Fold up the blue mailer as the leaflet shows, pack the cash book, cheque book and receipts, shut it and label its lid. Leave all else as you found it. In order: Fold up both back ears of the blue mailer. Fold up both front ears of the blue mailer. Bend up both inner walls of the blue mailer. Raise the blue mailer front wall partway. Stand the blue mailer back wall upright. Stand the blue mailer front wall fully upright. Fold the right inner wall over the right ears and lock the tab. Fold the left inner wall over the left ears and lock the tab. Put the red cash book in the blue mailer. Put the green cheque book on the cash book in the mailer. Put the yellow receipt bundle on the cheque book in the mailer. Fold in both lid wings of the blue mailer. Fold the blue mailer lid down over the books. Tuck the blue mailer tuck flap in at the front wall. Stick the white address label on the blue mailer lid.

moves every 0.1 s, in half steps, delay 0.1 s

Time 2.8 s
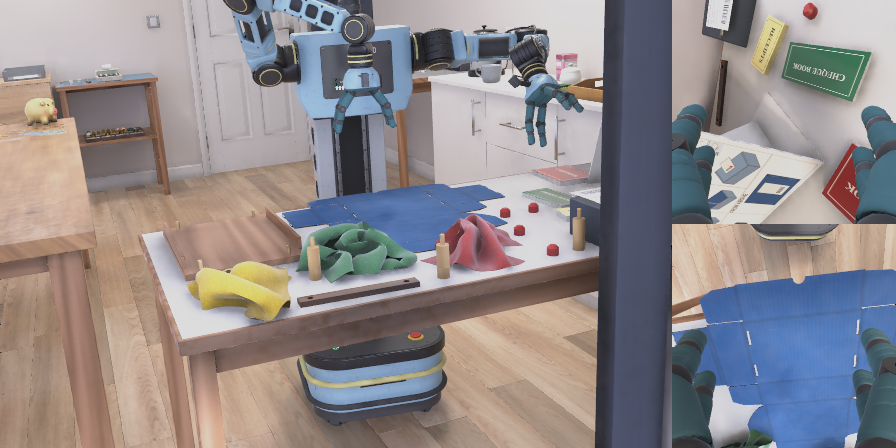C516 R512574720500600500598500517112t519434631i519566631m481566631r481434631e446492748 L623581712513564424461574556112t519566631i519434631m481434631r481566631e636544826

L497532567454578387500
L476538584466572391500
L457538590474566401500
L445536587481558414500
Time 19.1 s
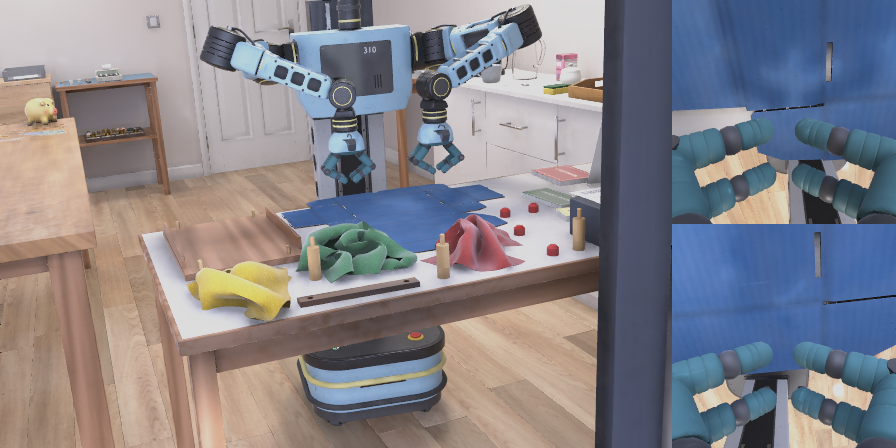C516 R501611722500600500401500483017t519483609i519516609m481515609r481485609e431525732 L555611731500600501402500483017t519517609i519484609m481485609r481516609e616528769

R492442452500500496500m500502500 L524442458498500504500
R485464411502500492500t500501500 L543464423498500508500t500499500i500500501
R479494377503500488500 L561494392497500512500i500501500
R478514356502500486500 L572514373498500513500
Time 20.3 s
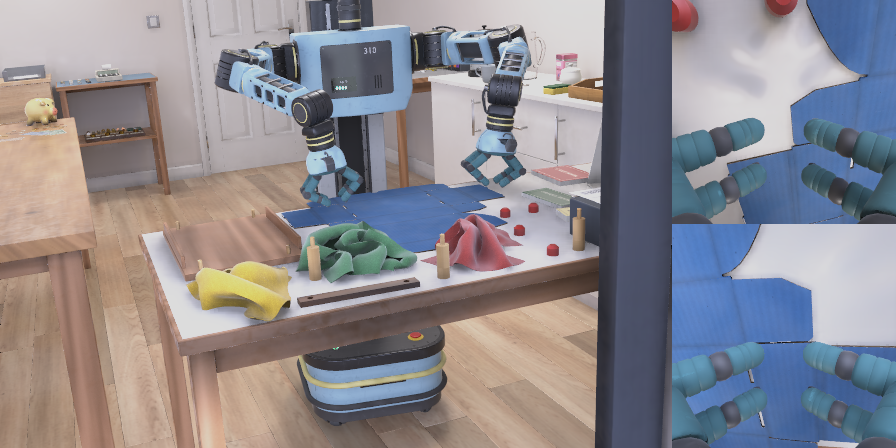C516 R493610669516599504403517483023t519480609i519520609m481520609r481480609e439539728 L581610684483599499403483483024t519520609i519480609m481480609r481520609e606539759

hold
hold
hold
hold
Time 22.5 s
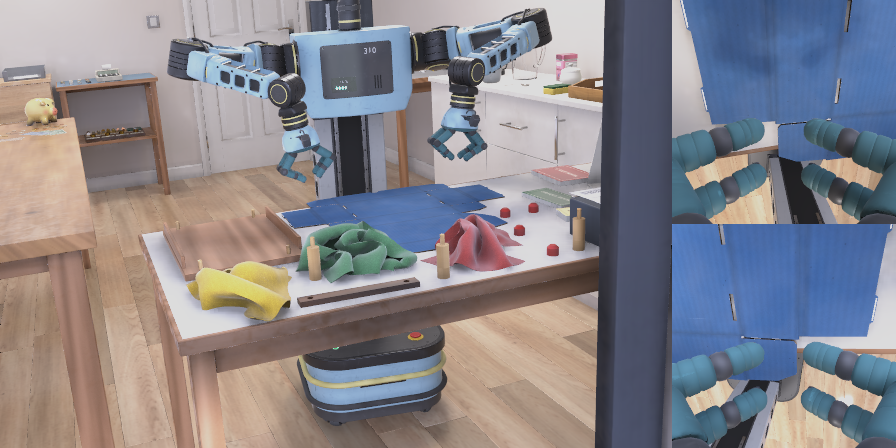C516 R478604706517598503405517474023t519480609i519520609m481520609r481480609e406531745 L565603728484599495405483475024t519520609i519480609m481480609r481520609e627530783

R496580522504498502500 L483584536
R503582508 L490588513
R506568505 L493572505
R505546507 L492550503
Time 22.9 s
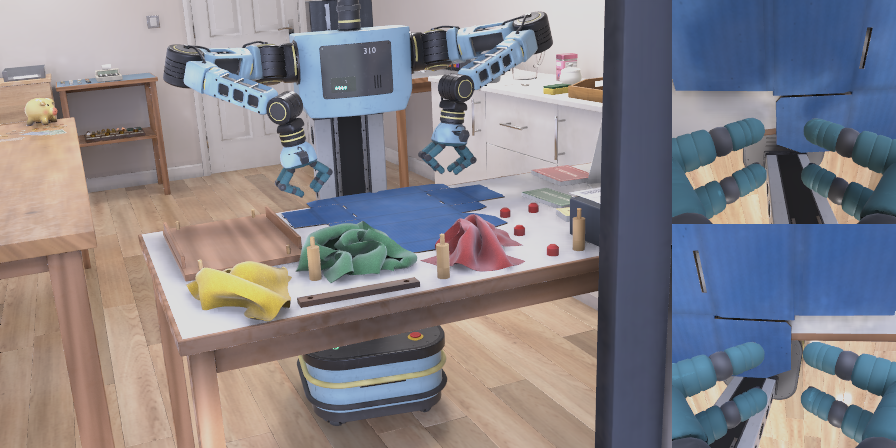C516 R476614713517598505405517473023t519480609i519520609m481520609r481480609e405535746 L561614737484599495405483473024t519520609i519480609m481480609r481520609e627534783

R509526509 L488528501
R514510507 L485512499
R517504506 L482504496
R519502507i500501501 L482502496
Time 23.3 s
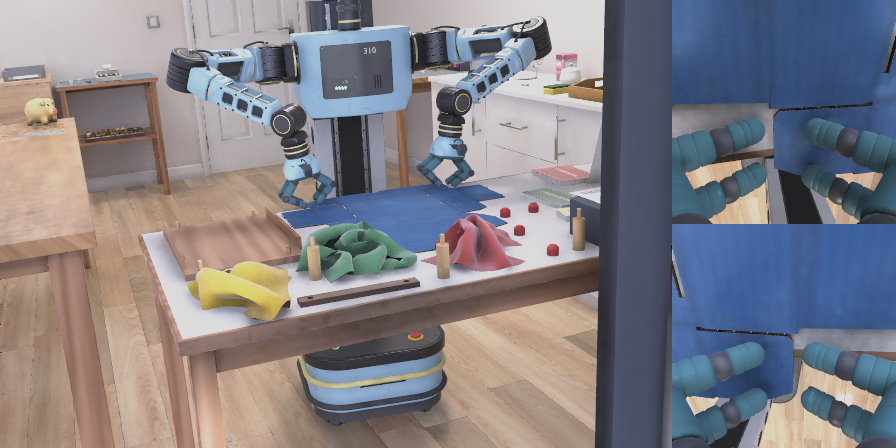C516 R478622713516599505405517473023t519480609i519519608m481520609r481480609e406537744 L559622737484599495405483473023t519520609i519481608m481480609r481520609e625536780

R513500504 L488500497i500499501
R505496503i500502502 L496496500
R501490503 L497490501i500499502
R501482503e499488502 L497482501m500501500
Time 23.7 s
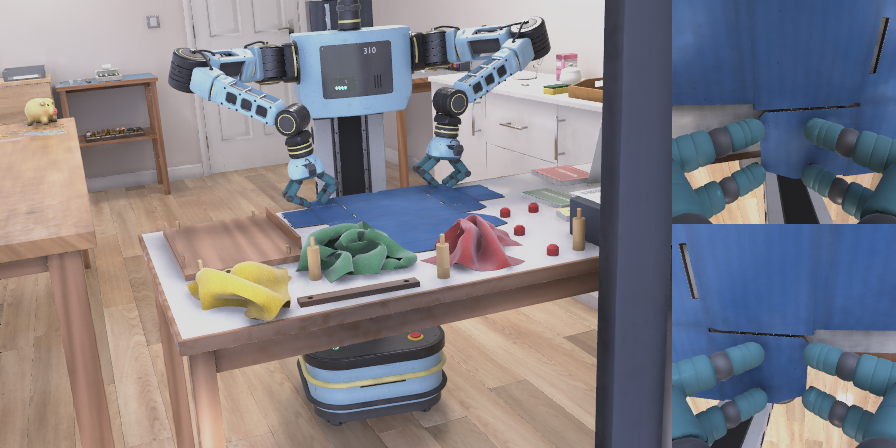C516 R480622714516599505405517473024t519480609i519520608m481521609r481480609e408537743 L557622736484599495405483473024t519520609i519480608m481479609r481520609e624536778

R505470503499500497500 L496468500499500502500
R511456505500500496500 L489456499498500504500
R519446507502500492500i500499500 L482446496498500508500i500501499e498478504
R526442510502500490500i500499499 L472444493498500510500
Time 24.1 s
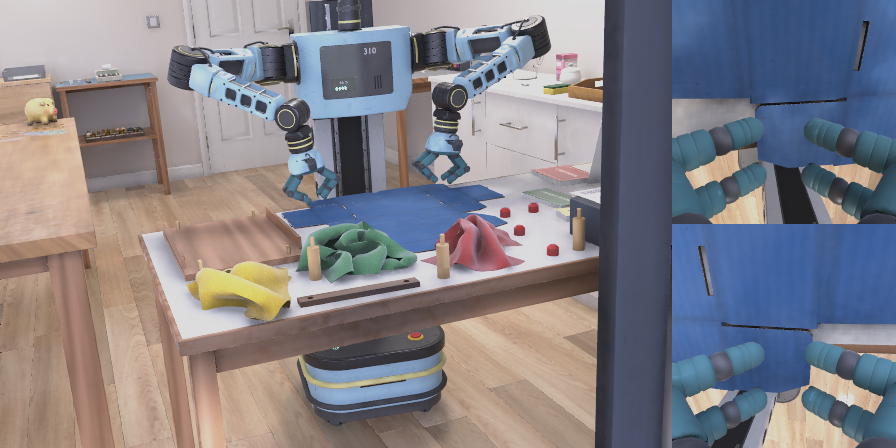C516 R481618714518598505405518473025t519480609i519521610m481520609r481480609e407535744 L557618736483598495405482473024t519520609i519479610m481480609r481520609e625535779

R538444514504500487500 L460444490496500513500
R546448515505500485500 L452450488497500516500
R554456517507500481500 L445458485495500520500
R559468519506500478500 L442468483494500522500
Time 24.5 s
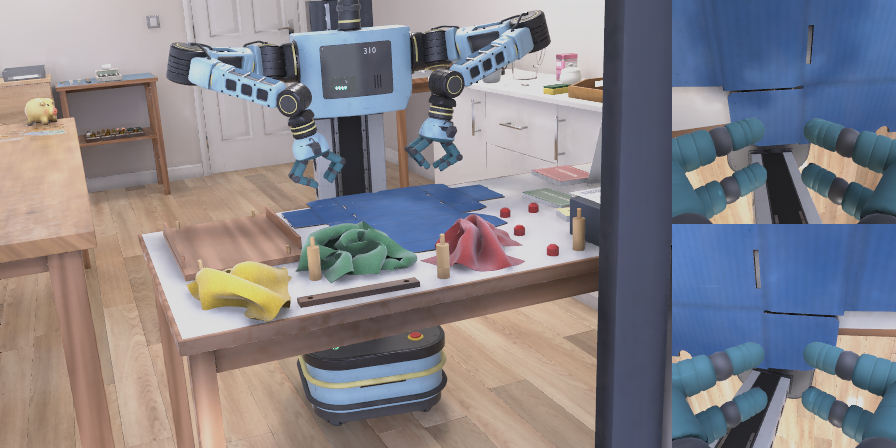C516 R485610715523597506407524473024t519480609i519520609m481520609r481480609e407533744 L552610735478597493406477473024t519520609i519480609m481480609r481520609e624532779

R562486519508500473500 L439484484492500527500
R561504520508500469500 L439502484490500531500
R558518519510500465500 L442520486490500535500
R554530517510500465500 L447532486490500535500
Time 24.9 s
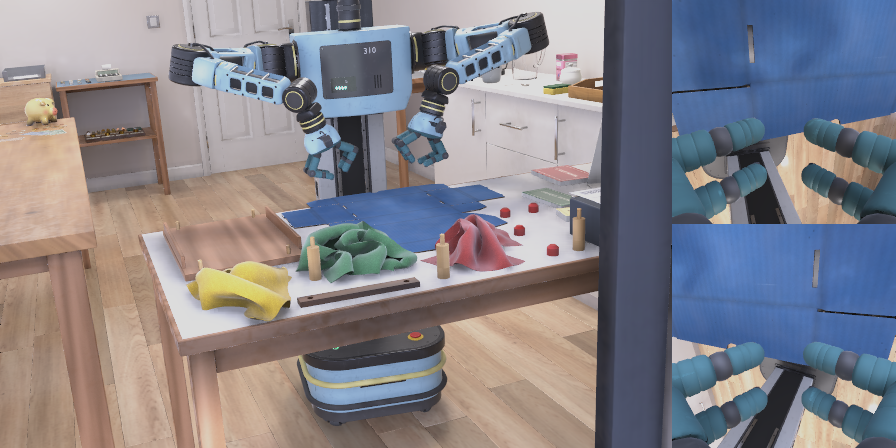C516 R496605719537592510411538475024t519480609i519520609m481520609r481480609e408535743 L541605731464593490411462474024t519520609i519480609m481480609r481520609e623533776

R544540514510500465500 L454540489490500535500
R536546513508500469500 L464546492489500532500
R523548509507500472500e500538500 L478548496492500527500
R513544506504500478500e502536501 L489544499491500523500
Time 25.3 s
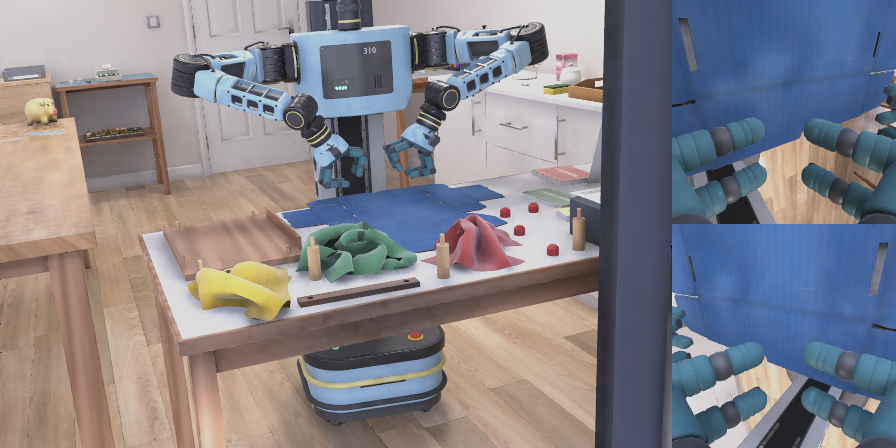C516 R505611721554583516420556477024t519480609i519520609m481520609r481480609e409541742 L532611729447583485420445477024t519520609i519480609m481480609r481520609e623540775

R505532504502500486500 L497532501
R499514502501500494500 L501512503497498505500
R487470498496500513500 L511470505504498487500e500472496
R476428491492500531500e503468495 L524428505510500469500e495438493
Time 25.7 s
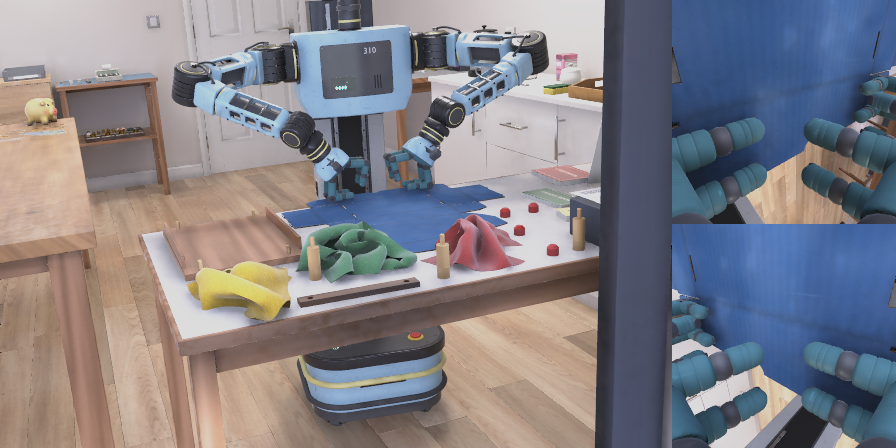C516 R507616722561577517426564478024t519480609i519520609m481520609r481480609e408546742 L531616728439577483426437479024t519520609i519480609m481480609r481520609e624545777

R466406473488500543500e515424492 L543406494512500457500e488422488
R462410449487502547500 L560410477513500453500
R463444409487502540500 L579444447513500460500
R468480385490500531500 L587480424510502469500
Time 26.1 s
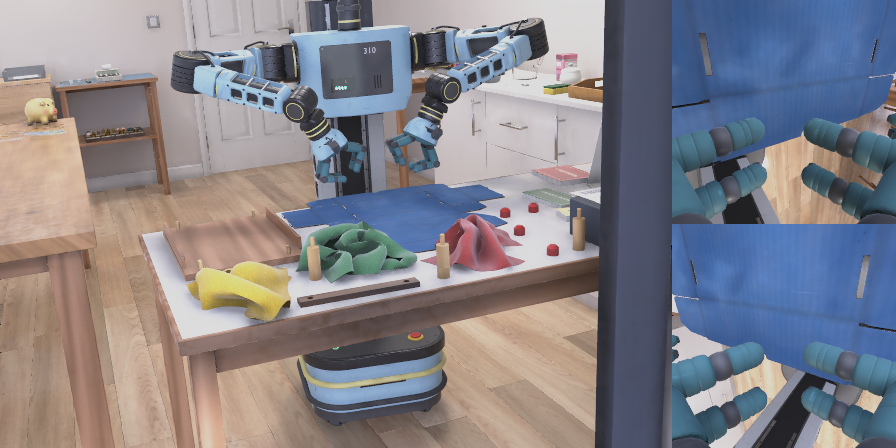C516 R502605718545588513415547475024t519480609i519520609m481520609r481480609e410536741 L537605727455588487415453475024t519520609i519480609m481480609r481520609e623535776

R479500406495500520500 L569502433507502481500
R488504446
hold
hold
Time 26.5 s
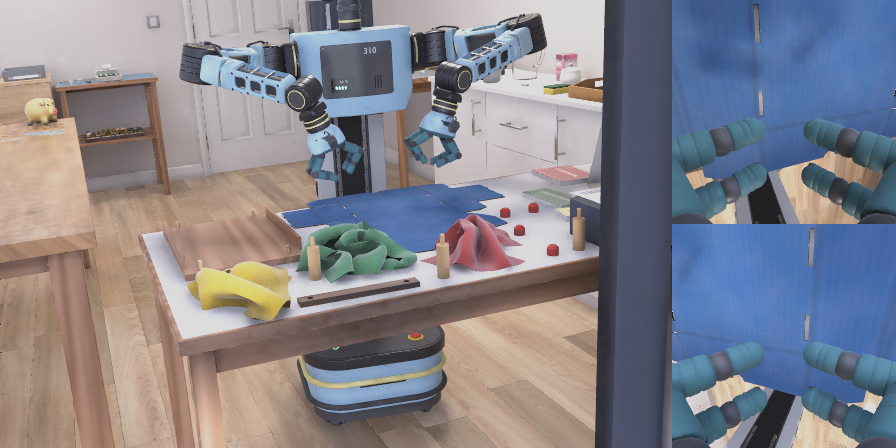C516 R497603702533594510410535474024t519480609i519520609m481520609r481480609e416533737 L549603717467594492410466474024t519520609i519480609m481480609r481520609e621533773

hold
hold
hold
hold
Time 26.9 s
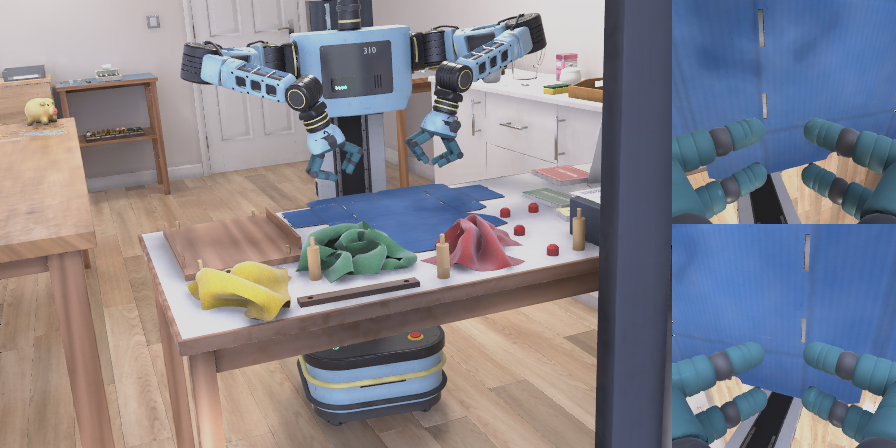C516 R497603702532594510409534474024t519480609i519520609m481520609r481480609e417533737 L549603717468594491409467474024t519520609i519480609m481480609r481520609e620533773

R499500502 L500500500
hold
R500500500
hold
hold
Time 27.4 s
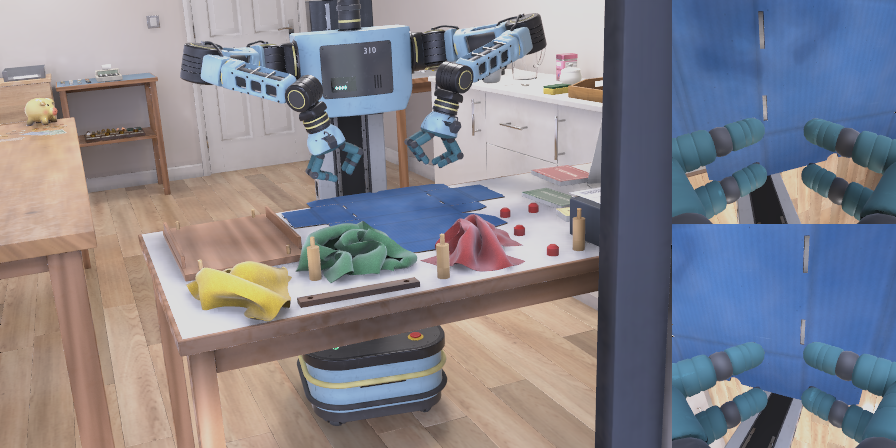C516 R497603702532594509409534474024t519480609i519520609m481520609r481480609e417533737 L549603716468594491409467474024t519520609i519480609m481480609r481520609e620533773

hold
R489508453497500505500 L535508464501500494500
R482518403495500511500 L570518427503500488500
R474526364494500517500 L596528397503500484500
R472530349493500519500 L604530388504500482500e458514453
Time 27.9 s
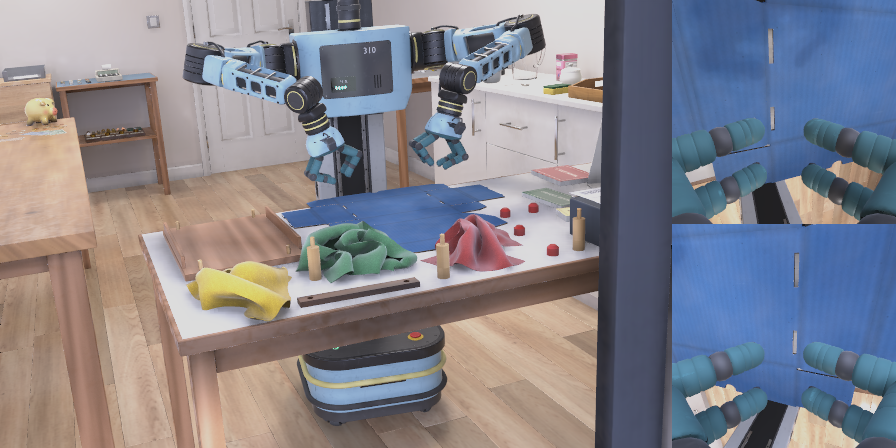C516 R496604695530595509409531474024t519480609i519520609m481520609r481480609e420534735 L554604712470595492408469474024t519520609i519480609m481480609r481520609e619534772

R471530347493500519500 L607530387505500480500
R472526354493500519500 L604528394505498480500
R480518397 L573518426
L541510460500500491500
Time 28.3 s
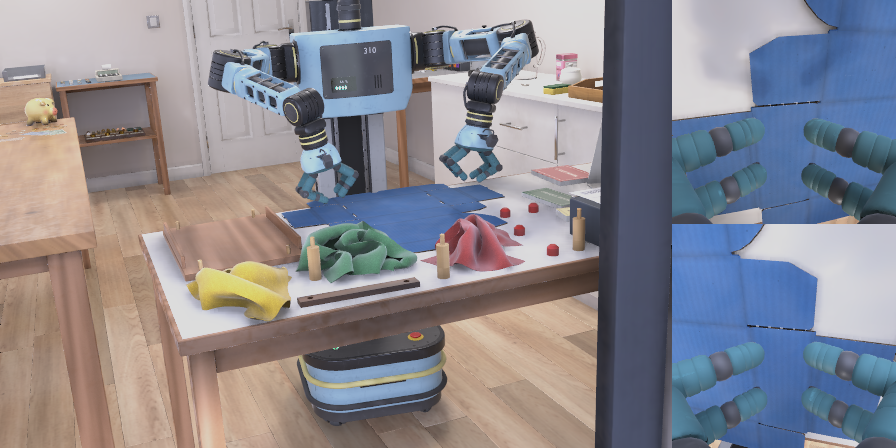C516 R491609670520598507406521473024t519480609i519520609m481520609r481480609e437540728 L571609693480598496406479473024t519520609i519480609m481480609r481520609e612537764

hold
L504498500497500496500
hold
hold
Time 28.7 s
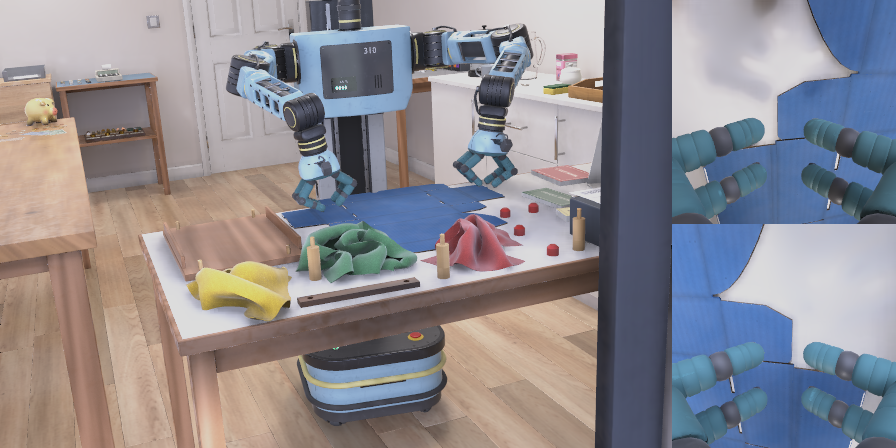C516 R490610663517598506406518473024t519480609i519520609m481520609r481480609e445542727 L576611688483598496405483473024t519520609i519480609m481480609r481520609e609538761

R494462517 L494460517
R487428540 L488428539
R475432585e398438524 L474430583
R461462628e372444541 L462462626
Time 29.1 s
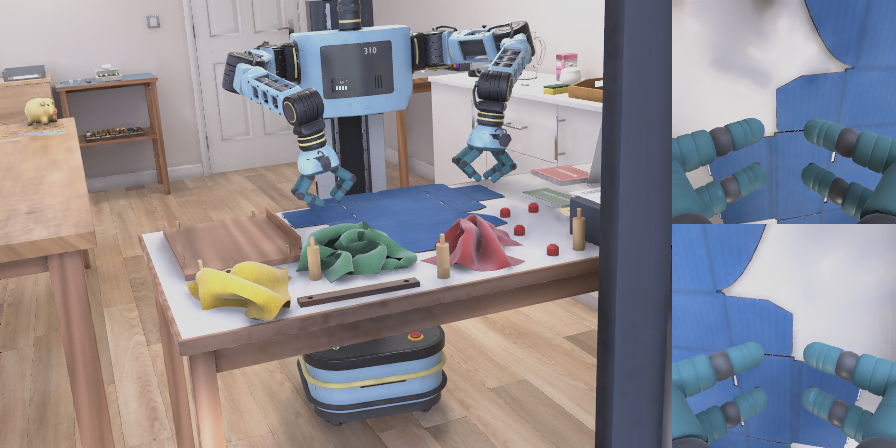C516 R489606665517598505405518473024t519480609i519520609m481520609r481480609e441539728 L575606689484599495405483473024t519520609i519480609m481480609r481520609e611535763

R454492657500500500500 L455492656
R452506670 L451506667
R452512674 L450510671e552492576
R453518668 L451516667e544500570
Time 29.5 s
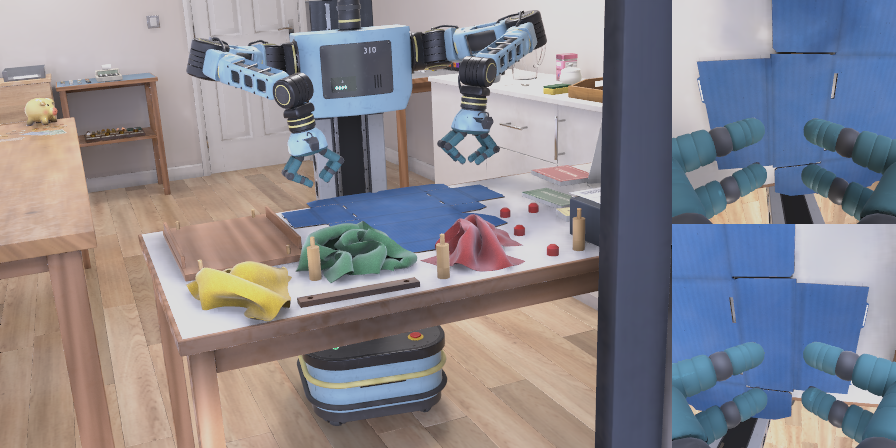C516 R482602687517599503405517472024t519480609i519520609m481520609r481480609e419531736 L569602711484599494405483473024t519520609i519480609m481480609r481520609e622531775

R464538636 L458538635e528508544
R479564596 L468564595
R491588556 L480588552
R501596527 L489596523
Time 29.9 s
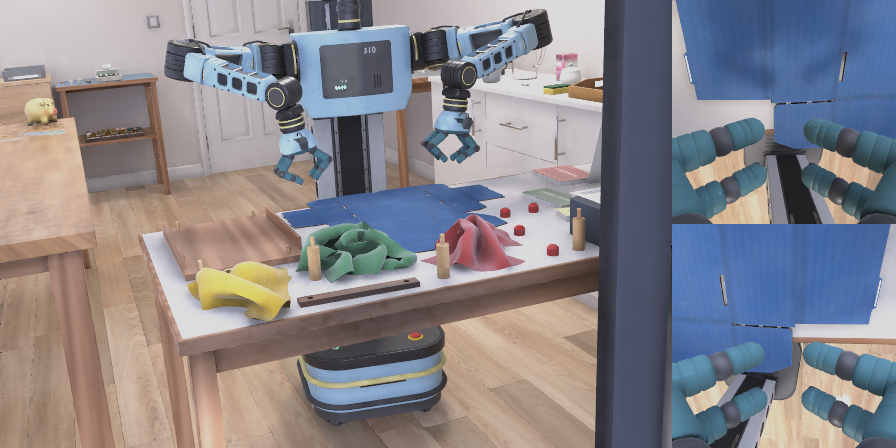C516 R476607710517598503405517473024t519480609i519520609m481520609r481480609e404532746 L562607734484599494405483473024t519520609i519480609m481480609r481520609e628532784

R505578513 L493578510
R505554507 L491554505
R509528509 L488528501
R514510507 L485512499
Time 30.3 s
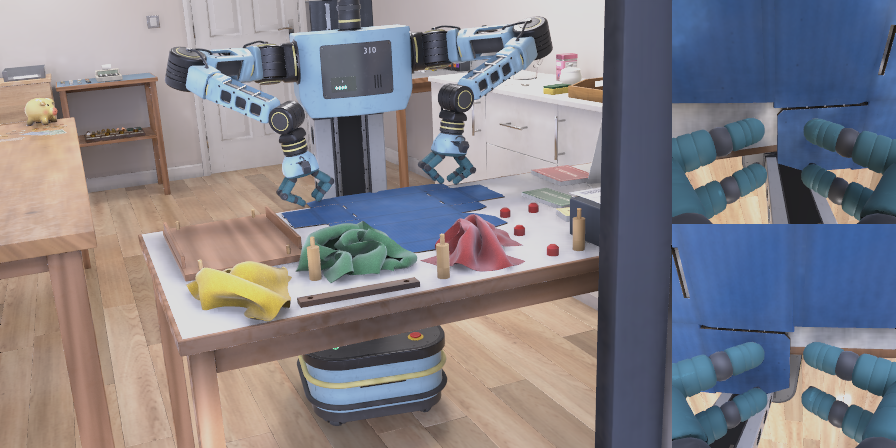C516 R477620713517598505405517473024t519480609i519520609m481520609r481480609e406537745 L561620736484599496405483473024t519520609i519480609m481480609r481520609e626537781

R516504508 L482504496
R519502507i500501502 L482502496
R513500504 L488500497i500498502
R505498503i500502503e510492494 L494496499
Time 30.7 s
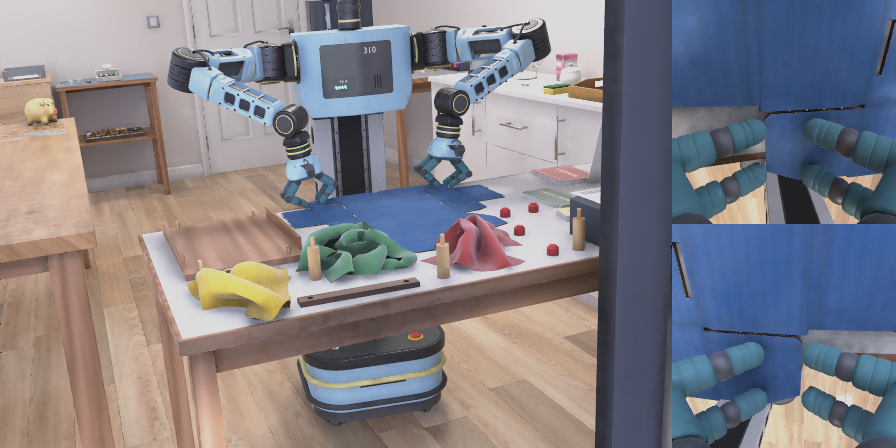C516 R479622714517599504405517473023t519480609i519519607m481520609r481480609e407537743 L558622736484599495405483473022t519520609i519481607m481480609r481520609e625537778

R504490502e506490496 L497490501i500498503
R504482502 L497482501
R505470503501500498500i500501502 L496470500499500502500
R509456504502500496500 L489456499498500504500i500501500
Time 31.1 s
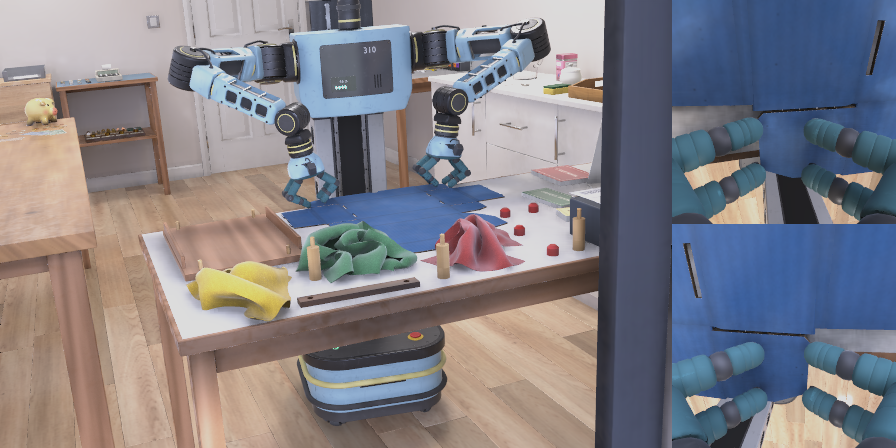C516 R480621714517598504405517473024t519480609i519521610m481521609r481480609e408536743 L557621736484599496405483473025t519520609i519479610m481480609r481520609e624537778

R518446509503500493500i500499499 L482446496498500508500i500501499
R528442511502500490500 L472442493498500510500e497478501
R538444514504500487500 L462444491496500513500
R546448515505500485500 L453448487495500515500
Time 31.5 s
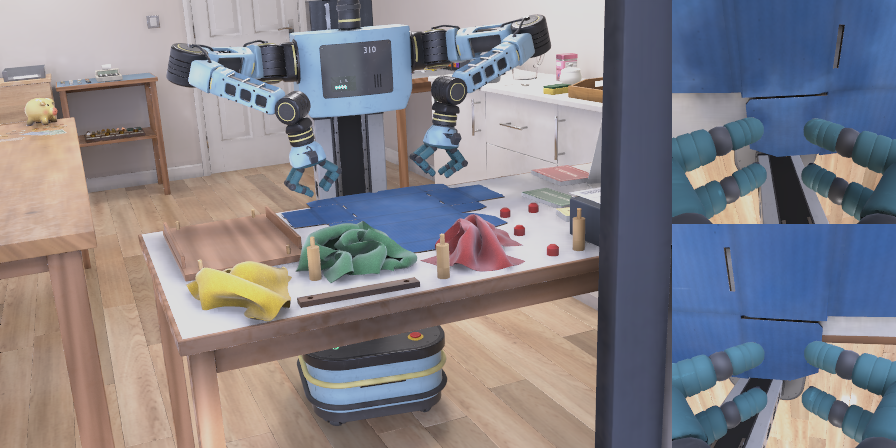C516 R483613715520598505406521473024t519480609i519520610m481520609r481480609e407534744 L555613735481598495406480473024t519520609i519480610m481480609r481520609e625534779

R554456517507500481500 L445458485495500520500
R560466518506500478500 L441468485494500522500
R562484519508500473500 L439486484493500528500
R561504520508500469500 L439502484492500531500
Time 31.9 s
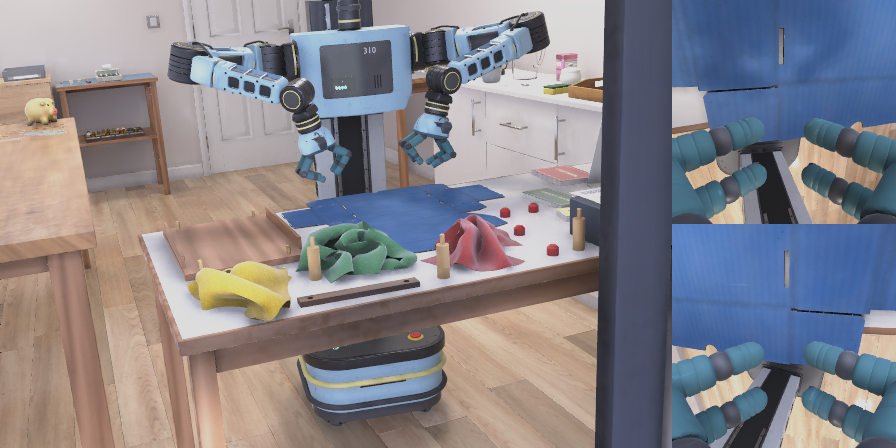C516 R491606717529595508408530474024t519480609i519520609m481520609r481480609e408533743 L546606732471595492408470474024t519520609i519480609m481480609r481520609e624532777

R558520519510500465500e506528492 L442520486490500535500
R551532518510500465500 L447530486488500534500
R544540514510500465500 L454540489488500534500
R534546512508502469500 L464546492489500532500
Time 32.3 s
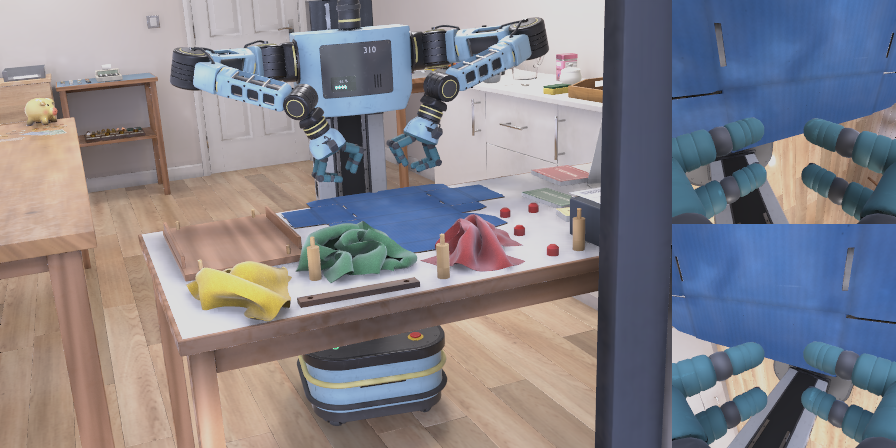C516 R500607720543589513414545475024t519480609i519520609m481520609r481480609e409537742 L537607730457589488414455475024t519520609i519480609m481480609r481520609e623537776

R523548509507502472500 L478548496491500529500
R513544506504502478500 L487544498491500523500
R505532504502500486500 L497532501
R499512502501500494500 L501514503498500504500
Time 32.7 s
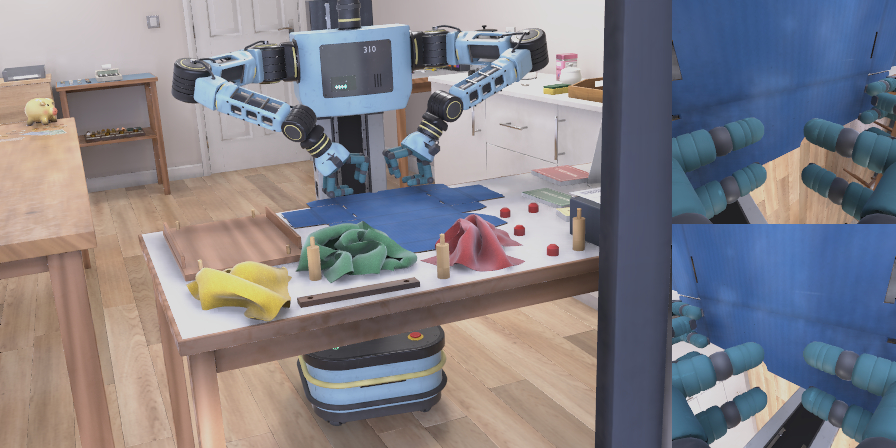C516 R506615721559579517424562478024t519480609i519520609m481520609r481480609e409544742 L531615728441579484424439478024t519520609i519480609m481480609r481520609e623544776

R488470497496500513500 L513470504504500487500
R477428489490500531500 L525430503509500471500
R467406471486500542500 L543406494512500457500e490422489
R462410449487500547500e530424483 L557410478513500453500
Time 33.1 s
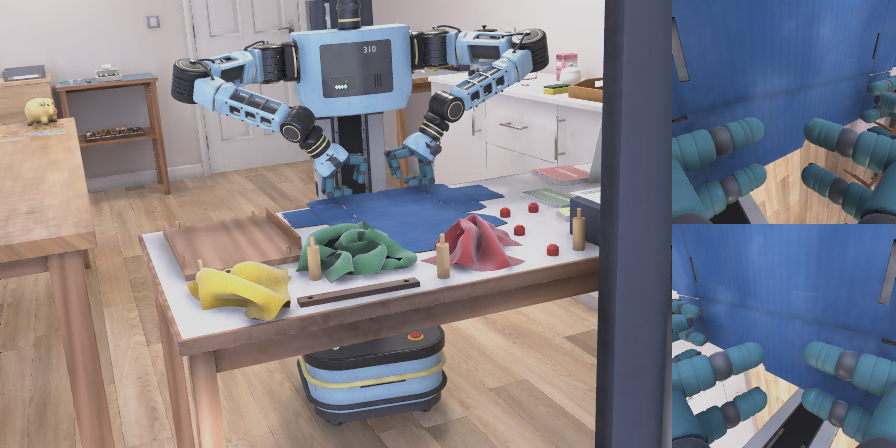C516 R505612721556581516422559478024t519480609i519520609m481520609r481480609e408542742 L532612728444581485422442478024t519520609i519480609m481480609r481520609e624542777

R464444414489500541500 L577444446511500459500
R466482380491500533500 L593482416511500468500
R470510357492500525500 L605510397508500475500
R471522356494500522500 L604522394506500478500
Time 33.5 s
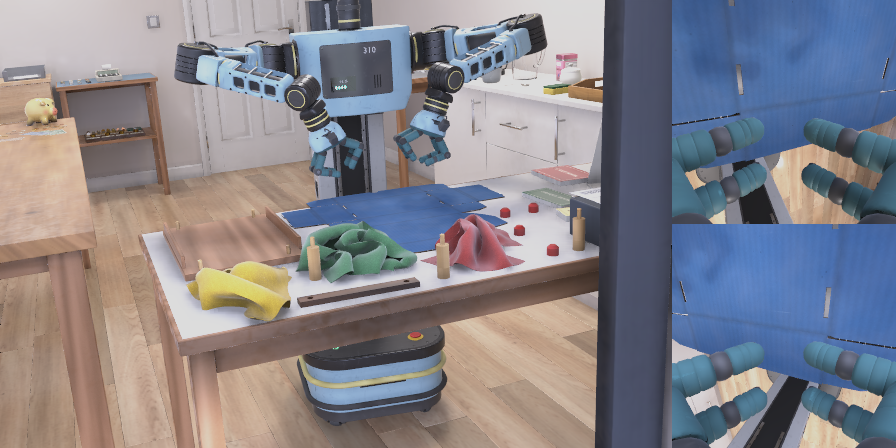C516 R499602708537593510411538474024t519480609i519520609m481520609r481480609e414533739 L544602721464593490411463475024t519520609i519480609m481480609r481520609e621533774

R478518397 L576518425
R488510446 L541510460
hold
hold
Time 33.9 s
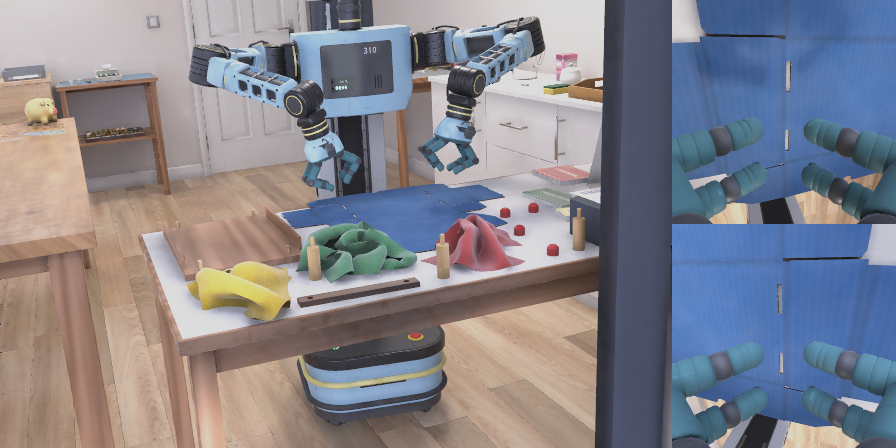C516 R495605689528596509408530474024t519480609i519520609m481520609r481480609e422535734 L558606707472596493408471474024t519520609i519480609m481480609r481520609e619535771

hold
hold
R491510449497500507500 L535510464503500495500
R481518400496500513500 L569518429504500487500
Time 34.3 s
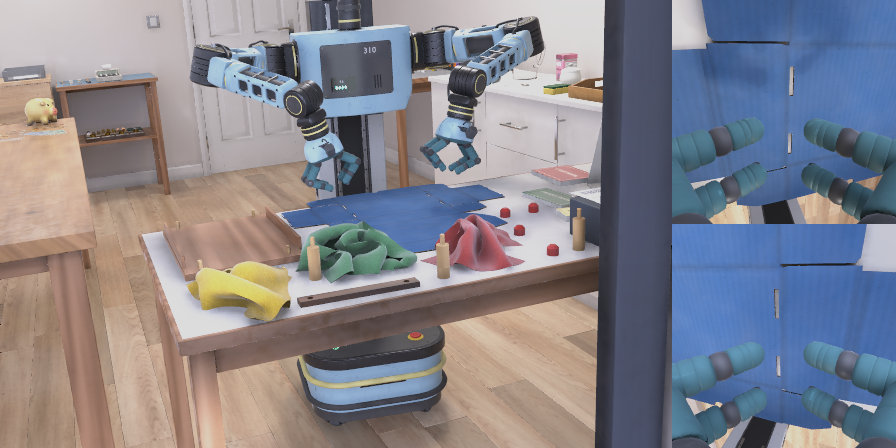C516 R495605689528596508408529473024t519480609i519520609m481520609r481480609e423535734 L558606707473596492408472474024t519520609i519480609m481480609r481520609e618535770

R475526362494500517500 L595526399506500483500
R475528357494502517500 L599528394504500482500
R482520398494502513500 L574520424
R489508448 L540508462500500491500
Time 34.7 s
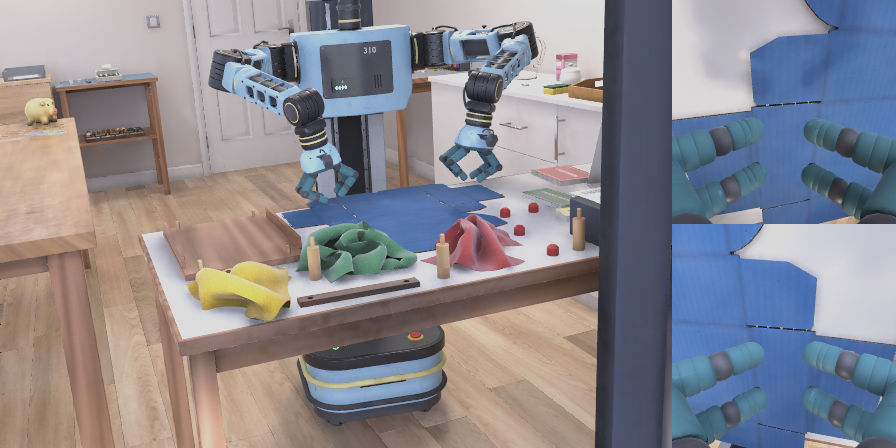C516 R491609670520598507406521473024t519480609i519520609m481520609r481480609e437540728 L571609693480598496406480473024t519520609i519480609m481480609r481520609e612538764

L514500489
hold
hold
hold
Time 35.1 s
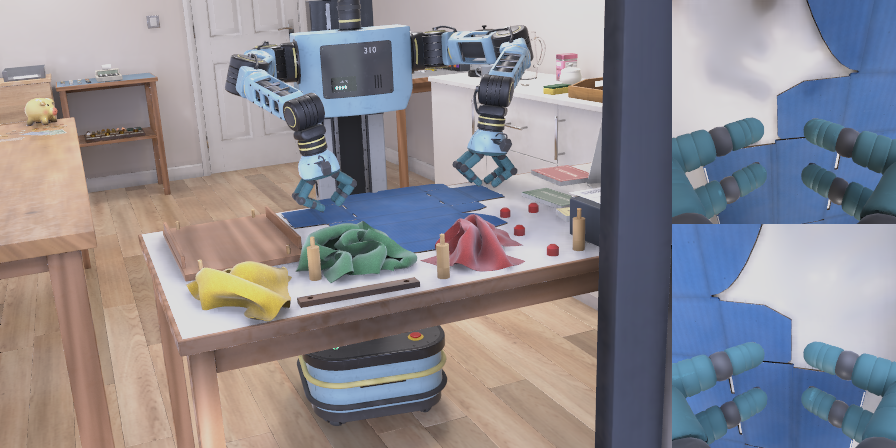C516 R490610663517598505405518473024t519480609i519520609m481520609r481480609e444542727 L576610688483599496405483473024t519520609i519480609m481480609r481520609e609539761

R504536502 L496536500
R506566505 L493566501e481528484
R508572506 L491572500
R506554505500498500500 L492554498
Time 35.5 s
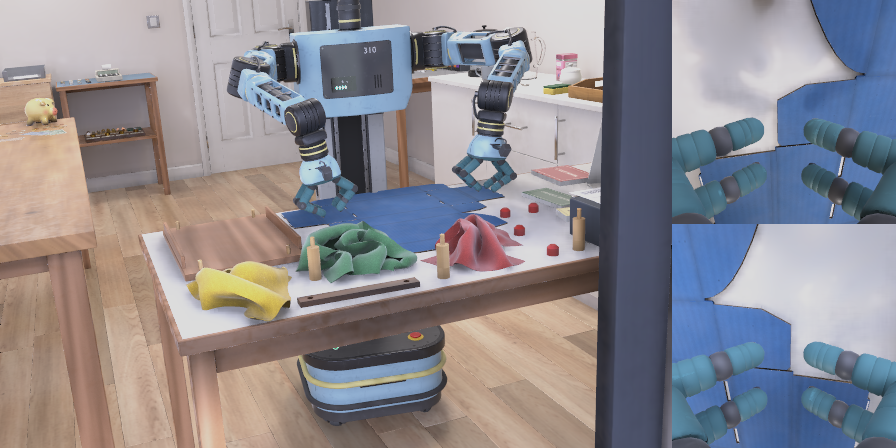C516 R490615663517598505405518473024t519480609i519520609m481520609r481480609e446544727 L575615688484599496405483473024t519520609i519480609m481480609r481520609e608541760

R505532504 L493532501
R501516503 L496518503
R500510504
Lm500499501
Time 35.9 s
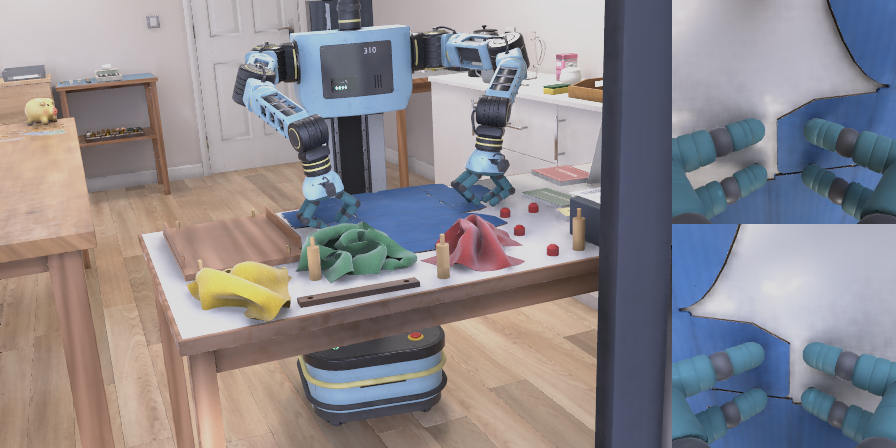C516 R491622663517598505405518473023t519480609i519519608m481520608r481480609e448548727 L574622687484599496405483473023t519520609i519481608m481481608r481520609e606544759

Ri500501501
Ri500502502 Li500498502m500498502
Rm500502502 Li500498503
R503506504m500502503 Lm500497503
R503504504i500503503 L499506502
R503500504m500503504 L499502502i500497503
R505498504i500503503 L496500500i500497504m500496504
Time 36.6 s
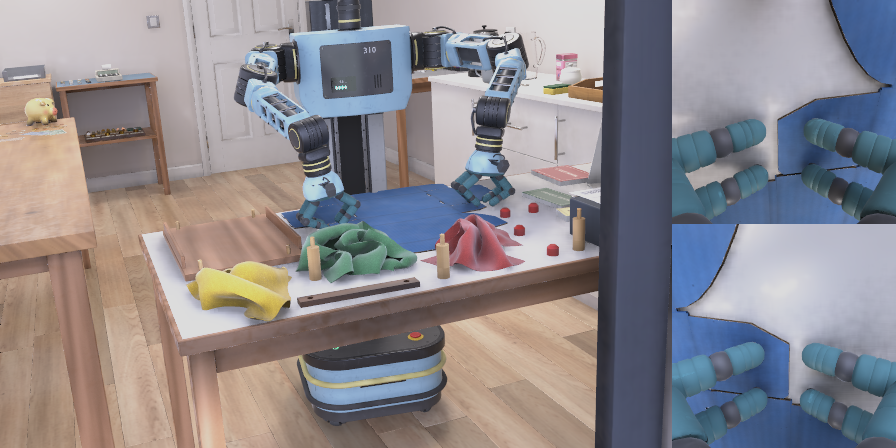C516 R491622663517599504405517472023t519480609i519519608m481519608r481480609e449549727 L575622687484599495405484473023t519520609i519481607m481481608r481520609e606544759

R511500505i500503503 L489500499
R514500507 L484500497
R518502509 L479504497i500498503
R516502508 L481504498
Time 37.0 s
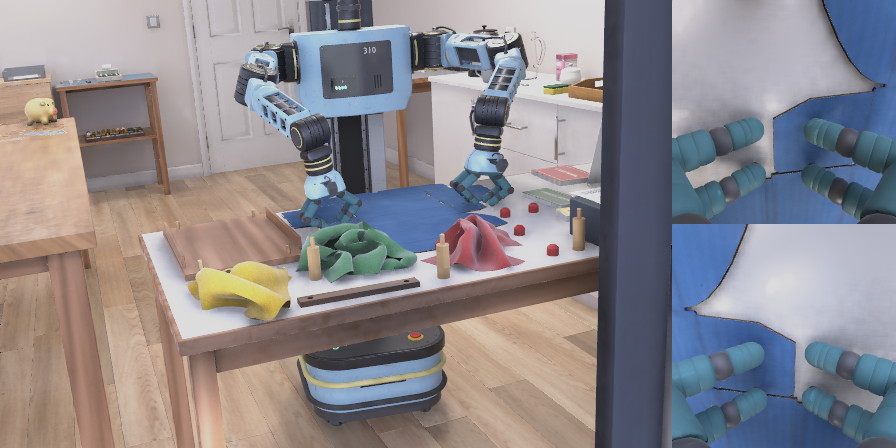C516 R492621664517599505405517473025t519480609i519521610m481521610r481480609e449548727 L574621687484599496405484473024t519520609i519479610m481479610r481520609e605544759

R508502506i500501501 L489502499
R505496504i500500501 L495498502
R501490503 L497492501i500499501m500499501
R503478504 L496480500499498502500m500500501
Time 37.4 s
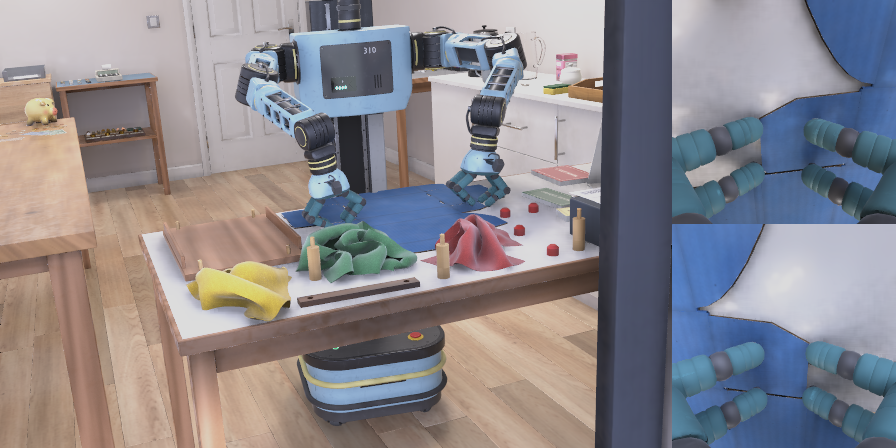C516 R494621664517599505405517473025t519480609i519522610m481521610r481480609e450548727 L572621686484599496405484473025t519520609i519479610m481478610r481520609e604544758

R505462504501500498500i500499499m500499500 L493464501498498504500m500501500
R505460507500500496500m500499498 L491460500498500504500i500501498m500502498
R505470507m500498498 L493470501
Ri500499499
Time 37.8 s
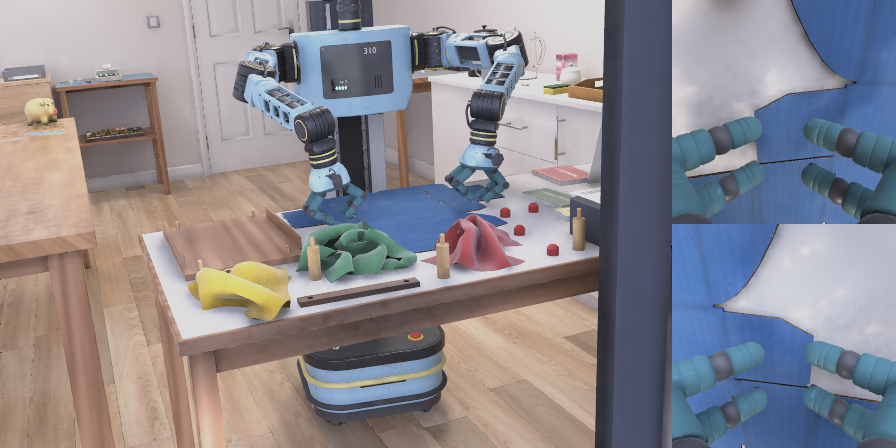C516 R495617664518598505406518473025t519480609i519521610m481521611r481480609e448546727 L571617686483598495405482473025t519520609i519479611m481479611r481520609e605542759

Li500501499
hold
hold
R498498504 L500498504
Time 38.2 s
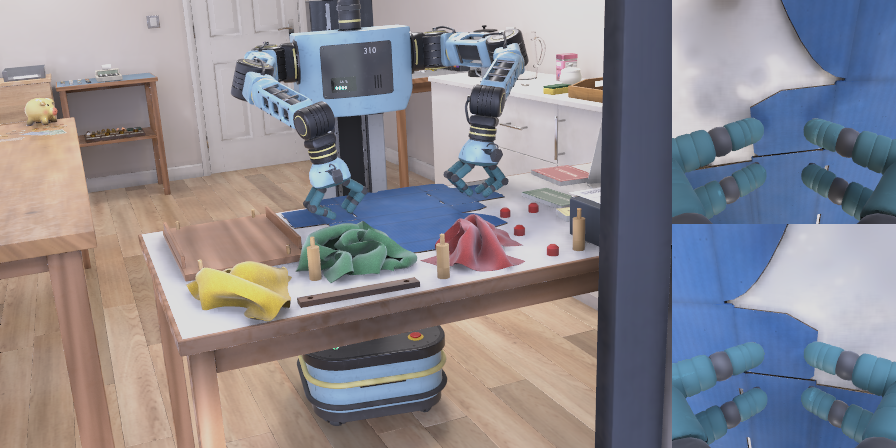C516 R495615664519598505406519473024t519480609i519520609m481520609r481480609e448545727 L570615686482598495405482473024t519520609i519480609m481480609r481520609e605541759

hold
R498498504
R497498505
hold
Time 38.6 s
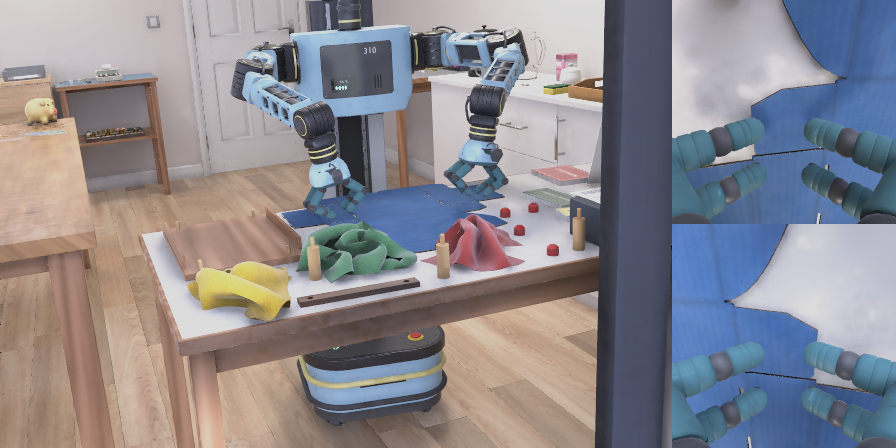C516 R495615665519598505406519473024t519480609i519520609m481520609r481480609e447545727 L570615686482598495405482473024t519520609i519480609m481480609r481520609e605541759

hold
hold
hold
R485506499499500502500 L513508506
R473516496500500504500 L524516509501500498500
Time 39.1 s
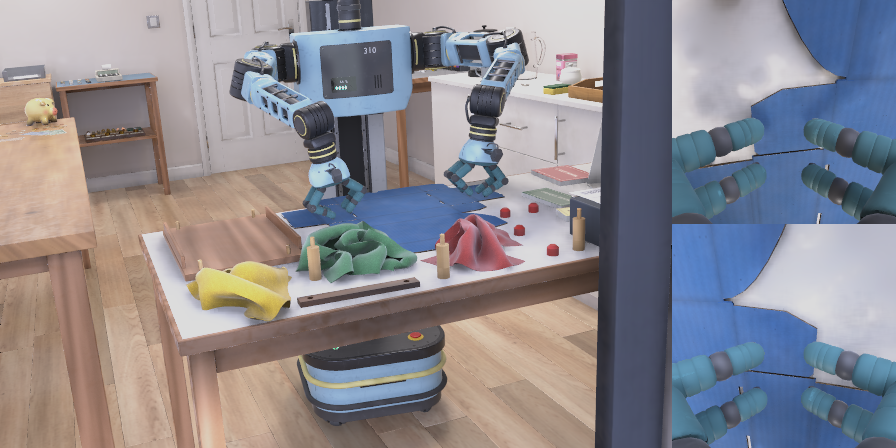C516 R495615665519598505406519473024t519480609i519520609m481520609r481480609e447545727 L570615686482598495405482473024t519520609i519480609m481480609r481520609e605541759

R471526495 L526526510
R481530498 L518530509
R491528500 L508528506
R498522504 L501522503
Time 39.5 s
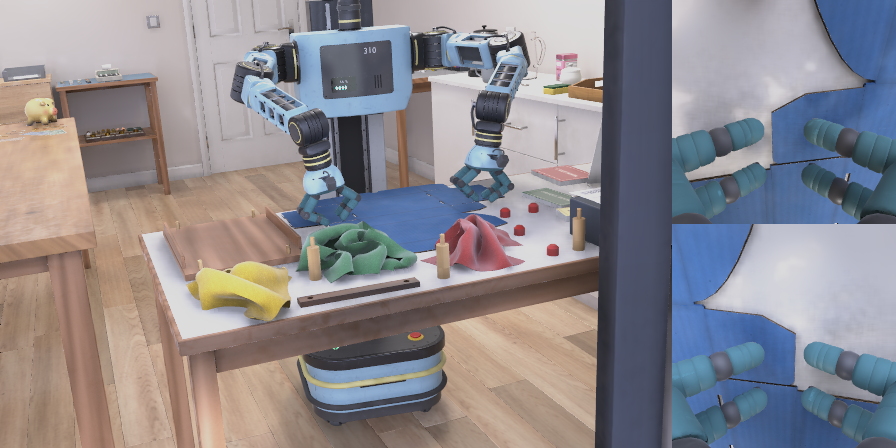C516 R491619664517598505405518473024t519480609i519520609m481520609r481480609e447546727 L574620687483598496405482473024t519520609i519480609m481480609r481520609e607543760

R506514505 L493514501
R512506508 L487506498
R514502507 L483502499
R516500508 L482502496
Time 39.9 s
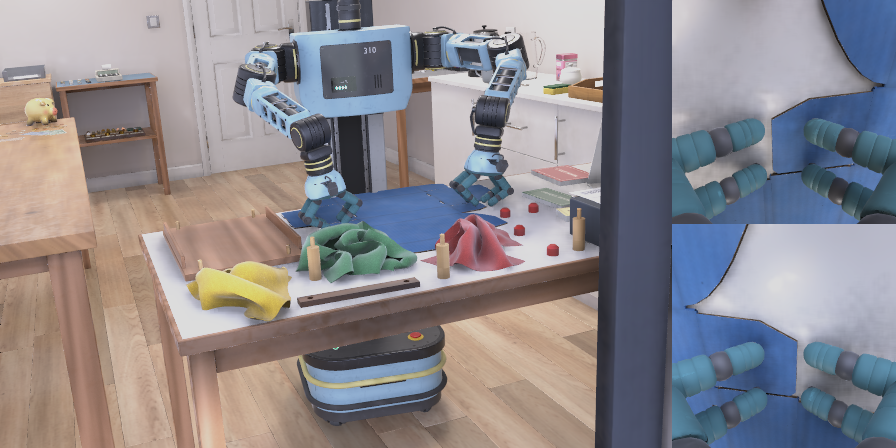C516 R492622664517598505405517473024t519480609i519520609m481520609r481480609e448548727 L573622687483598496405483473023t519520609i519480608m481480608r481520609e606544759

R514500507 L482502496i500499501
R510500507e511492501 L486502498m500499501
R506500505e508496502
L493502501500500500500i500500501
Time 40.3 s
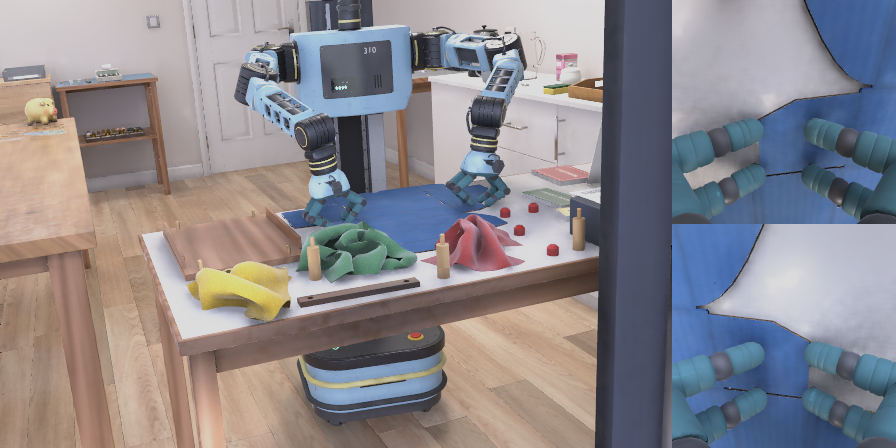C516 R494622665516599505405517473025t519480609i519521609m481521609r481480609e450548727 L571622686483599496405483473025t519520609i519479608m481479609r481520609e604544758

Li500501501m500501501
hold
Li500502501m500502501
Ri500498500
Li500502501
R505500504m500498500 L493502501i500503501m500503501
R505494504 L491498500
R505488504i500497500 L491490500i500503501
